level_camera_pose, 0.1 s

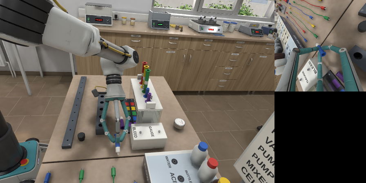R -26 476 388, 15 75 -65, -16 67 73, 12, tips 0 -11 199, 12 5 199, -12 5 199. Base. Camera 526, 6 55 83, 100 -10 0
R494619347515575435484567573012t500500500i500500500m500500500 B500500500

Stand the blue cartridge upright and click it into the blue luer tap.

R494618347515574435484567573000t500503499i490497497m510497497
